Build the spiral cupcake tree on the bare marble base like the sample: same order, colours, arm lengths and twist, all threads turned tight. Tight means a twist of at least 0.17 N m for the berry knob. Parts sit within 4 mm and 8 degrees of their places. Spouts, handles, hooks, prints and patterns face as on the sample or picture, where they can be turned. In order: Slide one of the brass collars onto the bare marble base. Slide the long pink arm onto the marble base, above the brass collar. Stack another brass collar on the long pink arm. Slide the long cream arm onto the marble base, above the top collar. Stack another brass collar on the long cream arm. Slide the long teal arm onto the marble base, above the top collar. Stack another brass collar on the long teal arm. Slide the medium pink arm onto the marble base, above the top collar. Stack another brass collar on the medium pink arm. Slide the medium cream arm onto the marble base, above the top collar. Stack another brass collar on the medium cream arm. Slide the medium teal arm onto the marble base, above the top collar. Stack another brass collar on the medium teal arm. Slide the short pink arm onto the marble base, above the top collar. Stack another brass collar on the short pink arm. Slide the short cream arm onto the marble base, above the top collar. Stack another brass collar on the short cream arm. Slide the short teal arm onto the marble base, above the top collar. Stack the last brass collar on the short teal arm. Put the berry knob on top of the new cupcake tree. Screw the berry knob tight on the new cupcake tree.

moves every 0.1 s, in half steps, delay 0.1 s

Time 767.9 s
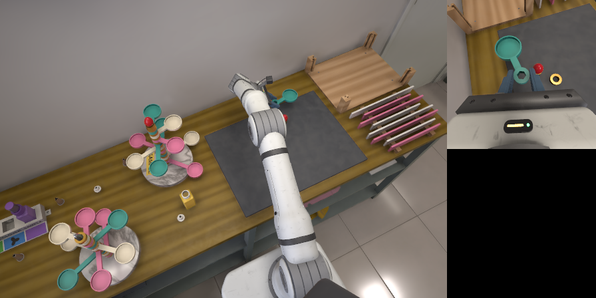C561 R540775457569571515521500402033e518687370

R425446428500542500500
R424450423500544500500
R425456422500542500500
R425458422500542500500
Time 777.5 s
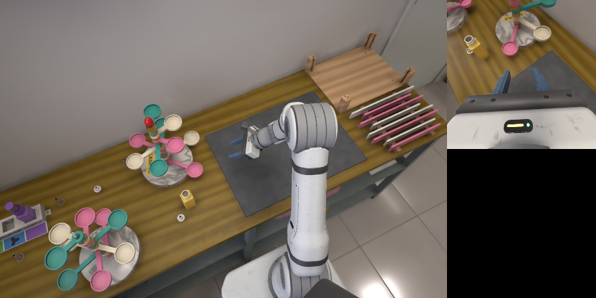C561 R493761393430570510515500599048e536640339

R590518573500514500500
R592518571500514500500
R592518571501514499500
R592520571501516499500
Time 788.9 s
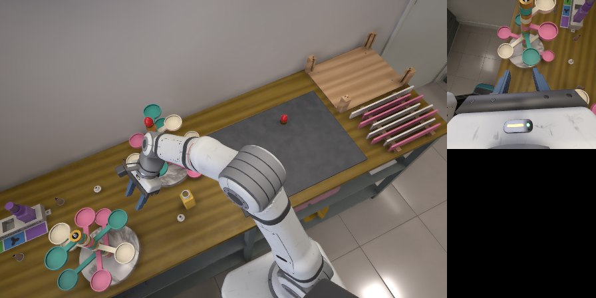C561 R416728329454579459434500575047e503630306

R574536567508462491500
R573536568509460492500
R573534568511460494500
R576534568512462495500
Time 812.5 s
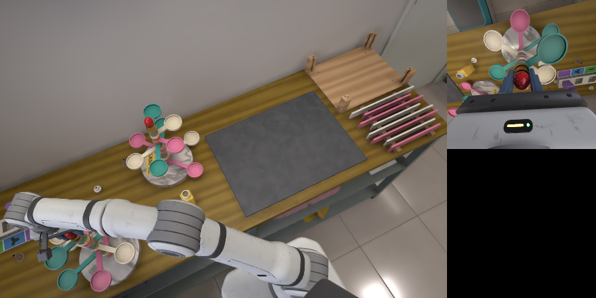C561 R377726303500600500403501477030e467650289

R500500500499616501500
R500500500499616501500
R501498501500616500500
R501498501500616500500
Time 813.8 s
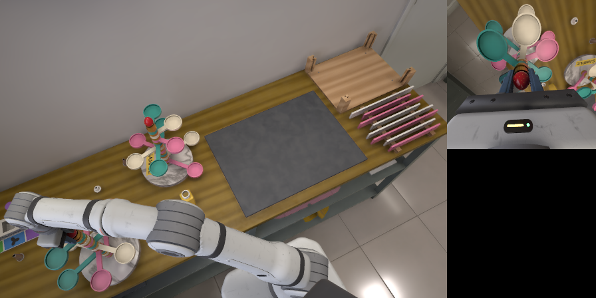C561 R377726303501600500501500600030e467650289

hold
R501500499
R501500499500476500500
R501500499500434500500
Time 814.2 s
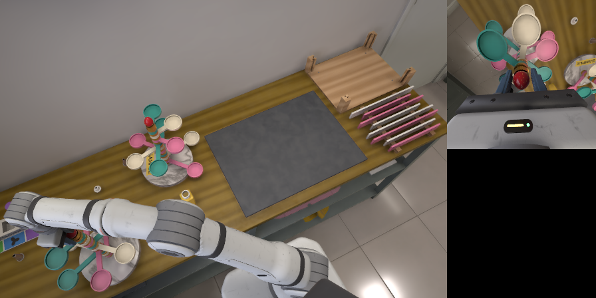C561 R377726303501600500500500600039e467650289

R500500500500400500500
R500500500500386500500
R500500500500384500500
R500500500500384500500
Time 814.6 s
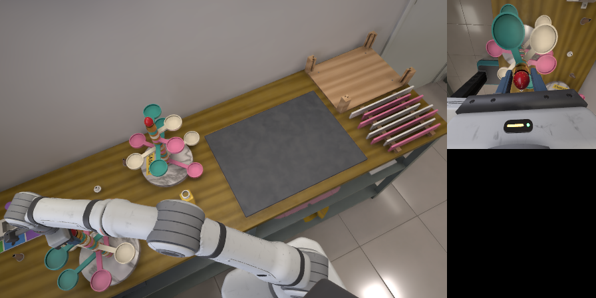C561 R377726303501600500446500584039e467650289

R500500500500384500500
R500500500500384500500
R500500500500384500500
R500498500500384500500
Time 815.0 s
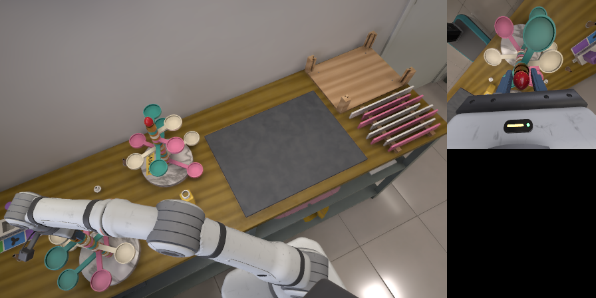C561 R377726303500600500401500511039e467650289

R500498500500384500500
R500500500500384500500
R501500499500384500500
R501500499500384500500
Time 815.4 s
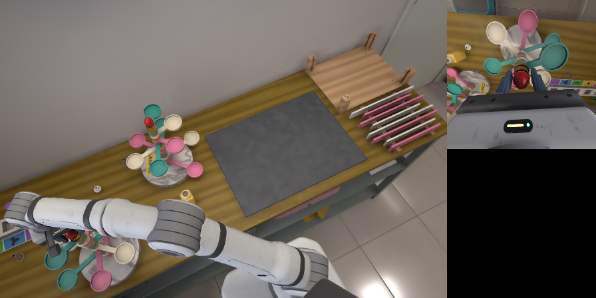C561 R377726303500600500423500436039e467650289

R500500500500384500500
R500500500500384500500
R500500500501384501500
R500498500501384501500
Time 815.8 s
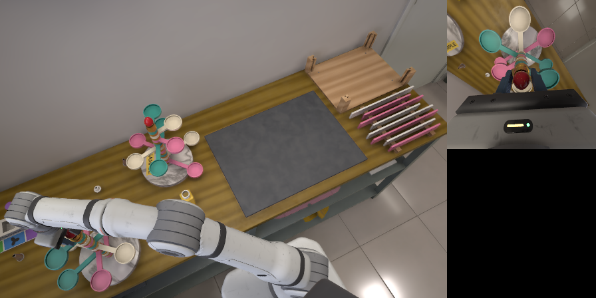C561 R377726303500600499491499400039e467650289

R500498500501384499500
R500500500501384499500
R500502500500384500500
R501498499500384500500
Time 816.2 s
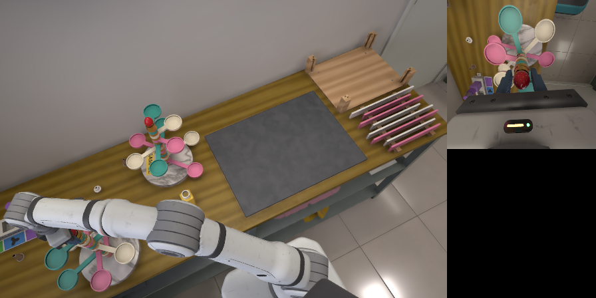C561 R377726303501600500557499418039e467650289

R503498500500384500500
R500500500500384500500
R500500500500384500500
R500500500501384501500
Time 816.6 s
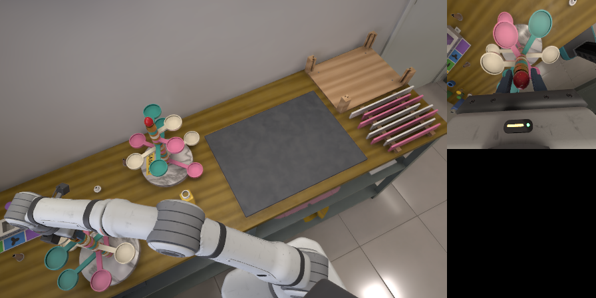C561 R377726303501600499600499494039e467650289

R500500500501384501500
R500500500500384500500
R500498500500384500500
R500500500500384500500
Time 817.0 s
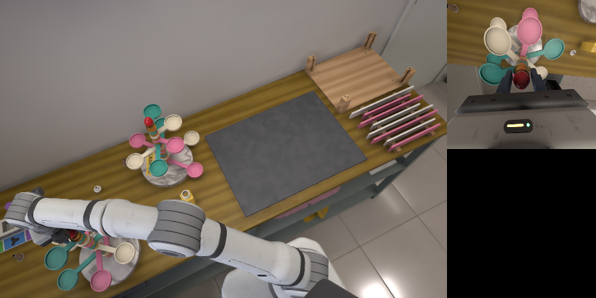C561 R377726303500600500580500559039e467650289

R500498500500408500500
R500500500500450500500
hold
hold
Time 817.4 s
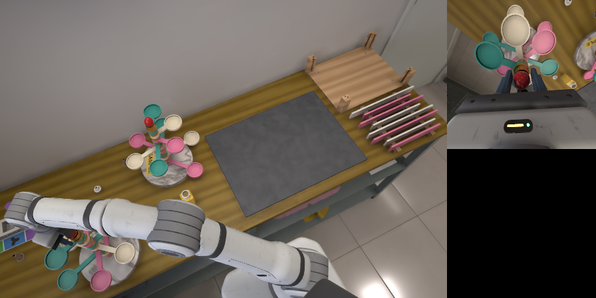C561 R377726303500600500532500595039e467650289

R501498499500502500489
hold
hold
R500500500
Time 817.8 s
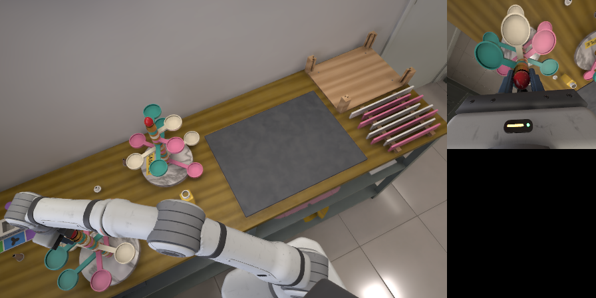C561 R377726303500600500531500595031e467650289

hold
hold
R500500500500544500500
R500500500500588500500
R500500500500614500500
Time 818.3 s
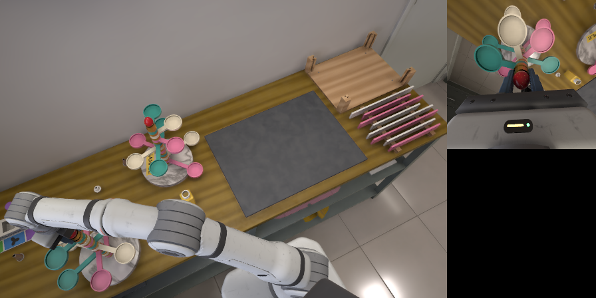C561 R377726303500600500548500588030e467650289

R500500500500616500500
R500500500500616500500
R500500500500616500500
R500500500500616500500
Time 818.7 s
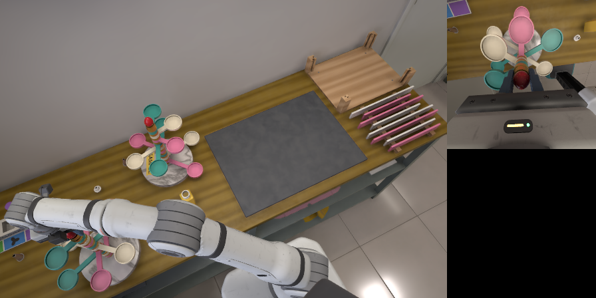C561 R377726303500600500596500527030e467650289

R500500500500616500500
R500500500500616500500
R500500500499616501500
R500500500499616501500
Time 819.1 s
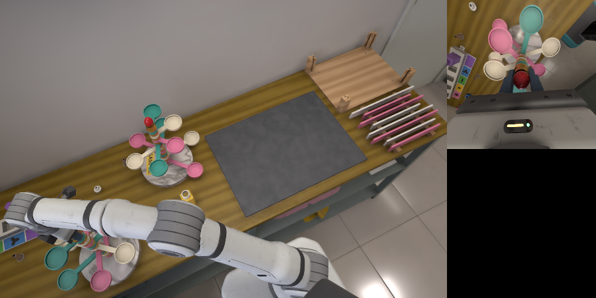C561 R377726303501600500587500450030e467650289

R500500500500616500500
R500500500500616500500
R500500500500616500500
R500500500500616500500
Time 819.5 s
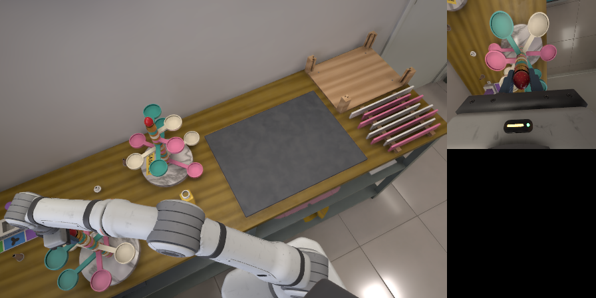C561 R377726303500600500525500403030e467650289

R500500500500616500500
R500500500499616501500
R500500500499616501500
R500500500500616500500
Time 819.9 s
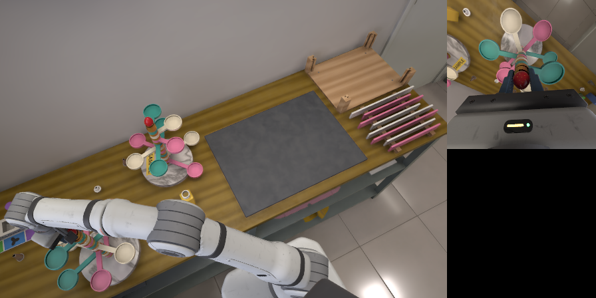C561 R377726303500600500448500414030e467650289

R500500500500616500500
R500500500499616501500
R500500500499616501500
R500500500500616500500
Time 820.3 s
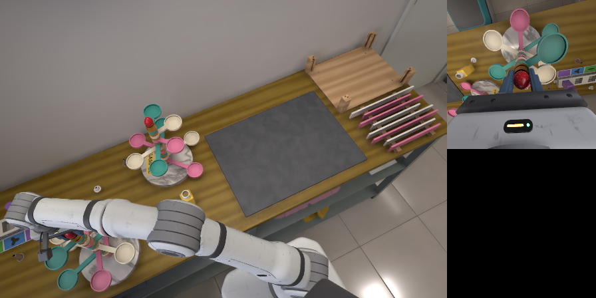C561 R377726303500600500403500477030e467650289

R500500500500616500500
R500500500499616501500
R500500500499616501500
R500500500500616500500
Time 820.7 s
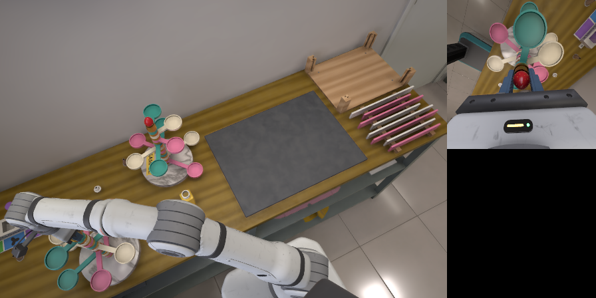C561 R377726303500600500415500553030e467650289

R500500500500616500500
R500500500500616500500
R500500500500608500500
R500500500500570500500
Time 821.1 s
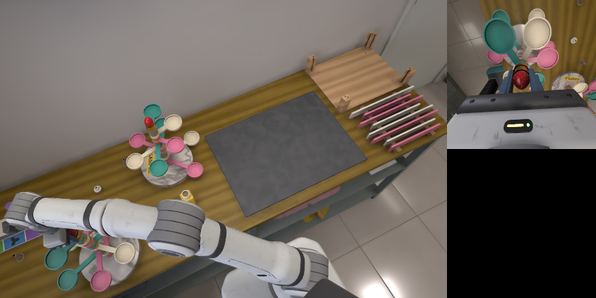C561 R377726303501600500470500595030e467650289

R500500500500530500500
hold
hold
R500500500500500500509
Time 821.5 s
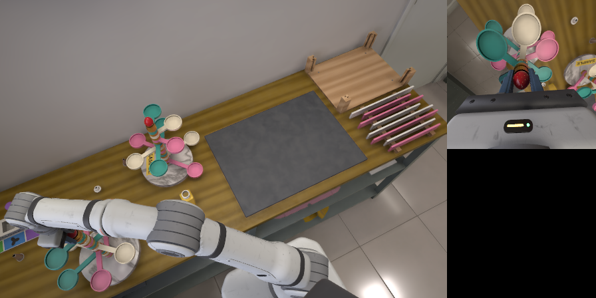C561 R377726303501600500501500600030e467650289

hold
hold
hold
R500498500500492500500
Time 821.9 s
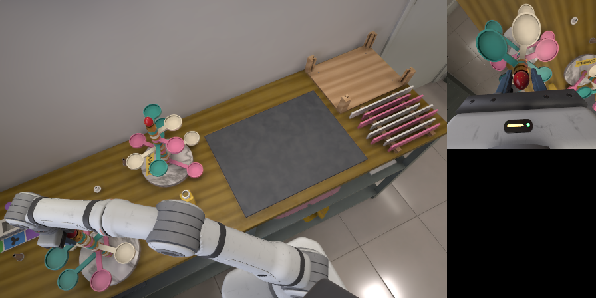C561 R377726303501600500501500600039e467650289

R500498500500456500500
R500500500500414500500
R501500499500390500500
R501500499500384500500
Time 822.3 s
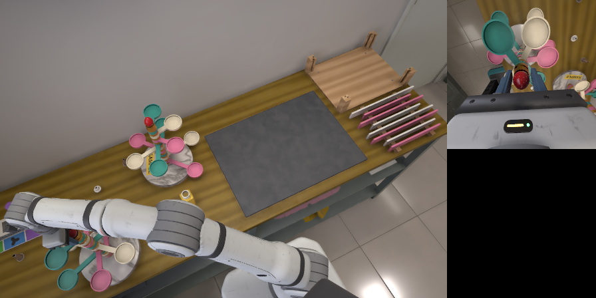C561 R377726303501600500464500593039e467650289

R500498500500384500500
R500500500500384500500
R500500500500384500500
R500500500500384500500
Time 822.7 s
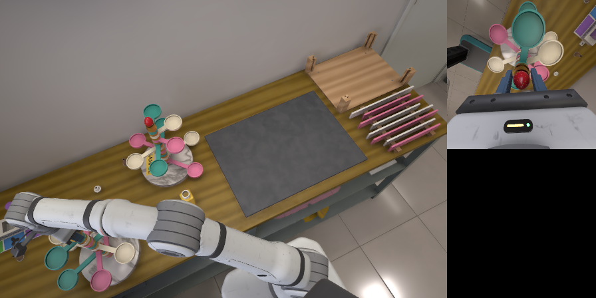C561 R377726303500600500408500539039e467650289

R500498500500384500500
R500500500500384500500
R500500500500384500500
R500500500500384500500
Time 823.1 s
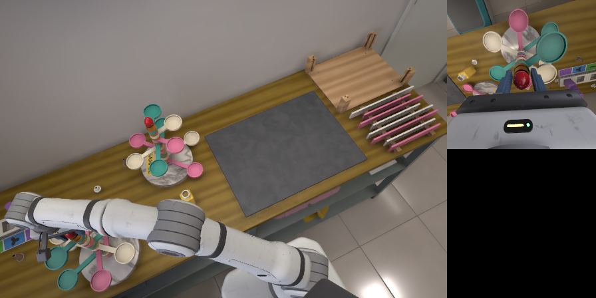C561 R377726303500600500408500462039e467650289

R500498500500384500500
R501500501500384500500
R501500501501384499500
R500500500501384499500
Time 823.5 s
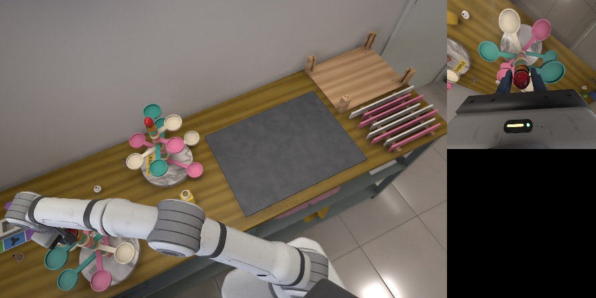C561 R377726303500600499454500411039e467650289

R500500497500384500500
R501500499500384500500
R501498501500384500500
R500498500500384500500
